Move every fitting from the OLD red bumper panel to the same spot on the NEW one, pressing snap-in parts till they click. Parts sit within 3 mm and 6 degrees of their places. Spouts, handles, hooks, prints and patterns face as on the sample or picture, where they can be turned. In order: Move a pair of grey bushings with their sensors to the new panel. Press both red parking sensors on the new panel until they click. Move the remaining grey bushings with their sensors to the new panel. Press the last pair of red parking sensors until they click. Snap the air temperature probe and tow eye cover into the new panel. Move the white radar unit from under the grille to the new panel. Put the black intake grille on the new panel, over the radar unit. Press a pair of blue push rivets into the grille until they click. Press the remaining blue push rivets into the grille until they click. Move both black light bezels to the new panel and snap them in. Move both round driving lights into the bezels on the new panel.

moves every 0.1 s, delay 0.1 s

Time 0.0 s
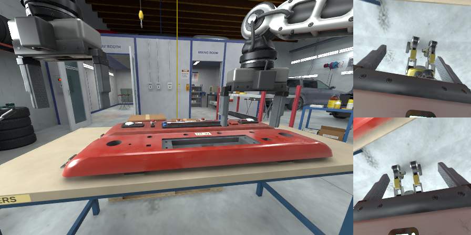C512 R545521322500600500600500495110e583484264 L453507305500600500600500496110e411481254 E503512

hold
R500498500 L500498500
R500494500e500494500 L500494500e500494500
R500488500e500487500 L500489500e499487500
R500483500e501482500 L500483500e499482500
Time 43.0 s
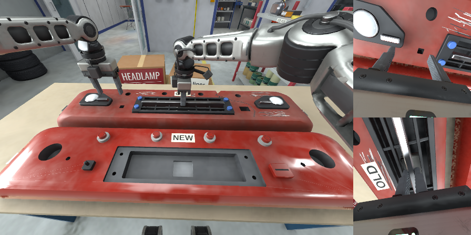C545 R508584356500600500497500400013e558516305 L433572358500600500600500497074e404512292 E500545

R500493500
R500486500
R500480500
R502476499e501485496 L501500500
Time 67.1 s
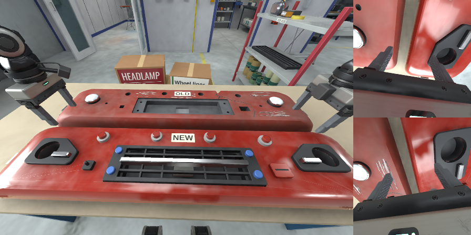C545 R609572323500600499497499400080e628521251 L405572329500600499497499400073e377519260 E500545

R505500551 L498500552e527492543
R505500551 L498500551e531494542
R506500550 L498501549e534499541
R506501547 L498502547
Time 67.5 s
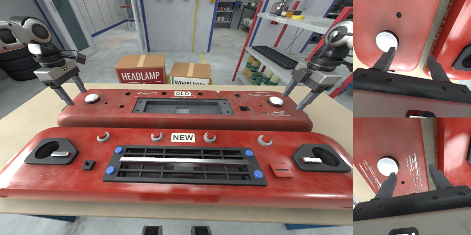C545 R611572345500600499497499400073e618516271 L404571352500600499497499400073e389515279 E500545

R504511536 L498512537
R503523524 L499524524
R502523512 L499524512
R501517504 L499518504
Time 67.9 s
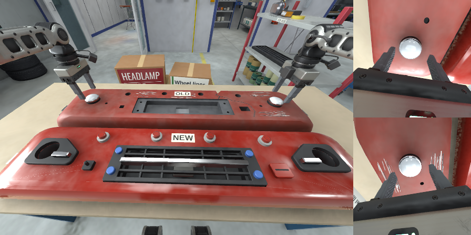C545 R613578359500600499497499400073e605519287 L404578365500600500496500400073e403519293 E500545

R501512500 L499513500
R501510499 L500511499
R500507500 L500506500
L500502500
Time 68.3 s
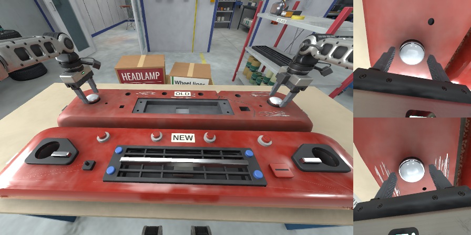C545 R613583359500600500497500400073e605522288 L404583366500600500496500400073e404523294 E500545

hold
hold
R500500500500500500460 L499500500500500500460
R500500500500500500460 L499500500500500500460
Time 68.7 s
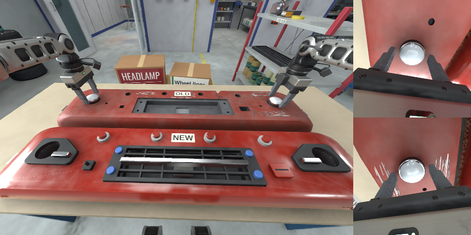C545 R613583360500600500497500400064e605522288 L404583366500600500496500400061e404523294 E500545

R500500500500500500460 L500500500500500500460
R500500500500500500490 L500500500500500500490
R500499500500500500490 L500500500500500500490
R500495500500500500490 L500496500500500500490
R500489500 L500490500
R500483500 L500483500
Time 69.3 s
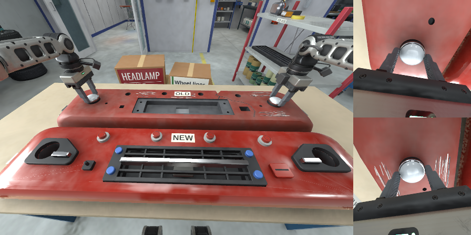C545 R613583359500600500497500400057e605522288 L404583366500600500496500400057e404523294 E500545

R500479500 L501478500
R500478500 L501477500
R500478500 L500478499
R500474494 L500474494e497484495
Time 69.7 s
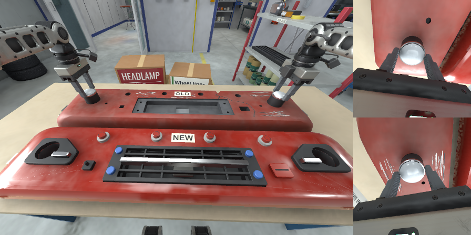C545 R613574359500600500497500400057e604518288 L404573366500600500496500400057e405519293 E500545

R500469486 L500469486
R500476472e524484471 L499476472
R499489459e533490459 L499488459
R498497451e535499453 L498497451
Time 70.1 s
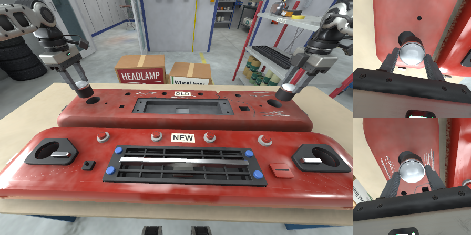C545 R613563351501600500497500400057e614512276 L404563357500600500496500400057e394512283 E500545

R498499449 L499499448
R499499448 L499500448
R499500447 L499500448
R498500447 L499500447
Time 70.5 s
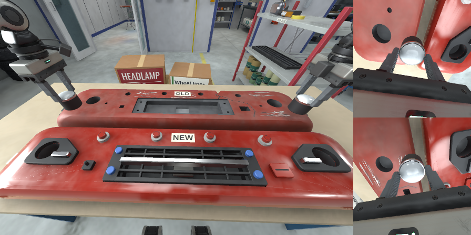C545 R612563328500600500497500400057e626517255 L403563335500600501496501400057e380515264 E500545

R498500448 L498499447
R499500448 L498500447
R499500447 L499500448499499500500
R499504454 L499505455
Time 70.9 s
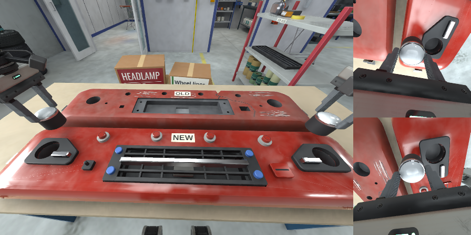C545 R611563305500600501497501400057e631529236 L402563312500600501497501400057e372524245 E500545

R499512466 L499513466
R500516480 L499516480
R501515492 L499514492
R500509499 L500509498
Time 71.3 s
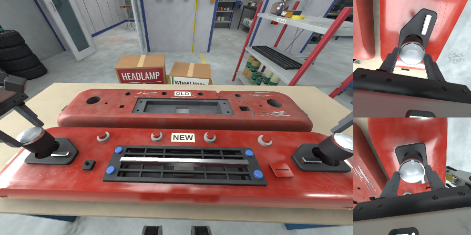C545 R611568293500600500497500400057e631536227 L402568299500600500497500400057e371530236 E500545

R500503501 L500504500
R500500500
hold
hold
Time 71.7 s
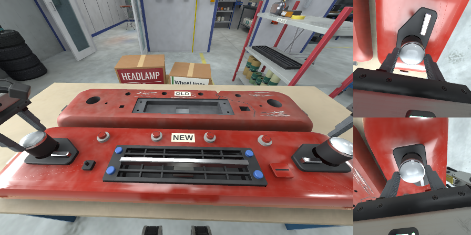C545 R611570293500600500497500400057e631536227 L402570299500600500497500400057e371530236 E500545

R500501500e500503499 L500501500
R500504500e500505498 L500503500
R500507500 L500507500
R500511500 L500511500
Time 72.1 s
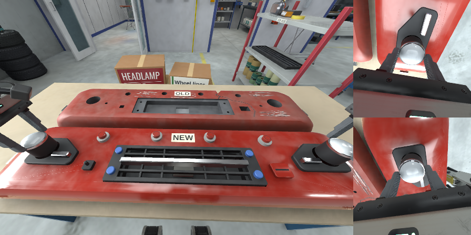C545 R611572293500600500497500400057e631537226 L402571299500600500497500400057e371530235 E500545

R500517500 L500517500
R500523500 L500523500
R500523500 L500523500
R500518500 L500518500
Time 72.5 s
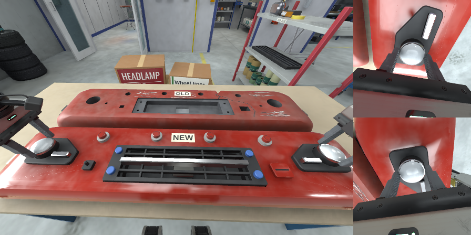C545 R611580293500600500497500400057e630538225 L402579299500600500497500400057e371531235 E500545

R500511499 L500511500
L500504500
hold
R500502500
R500502500500500500515 L500501499500500500515
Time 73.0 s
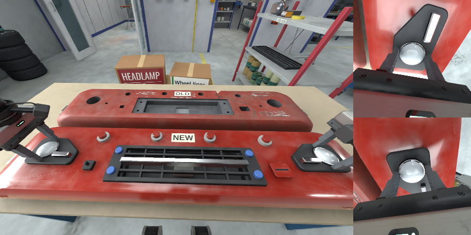C545 R611583293500600500497500400057e630538224 L402583299500600500497500400057e371531234 E500545

L500502499
hold
hold
hold
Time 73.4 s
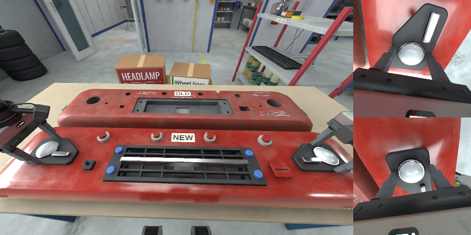C545 R611583293500600500497500400072e630538224 L402584299500600500497500400072e371531234 E500545

R500496501 L501495501
R500488501 L500486501
R499476500 L501475500
R496465499500500500538 L504466499500500500538
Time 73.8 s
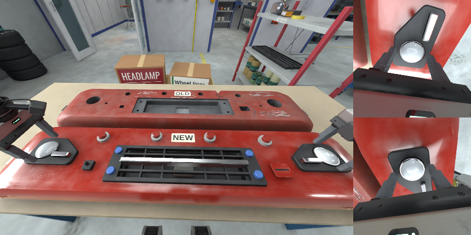C545 R611578293500600500497500400072e630537225 L402578299500600500497500400072e371531234 E500545

R491460500 L510461500
R486460501 L514460500
R484462501 L516461500
R484464501 L516464500
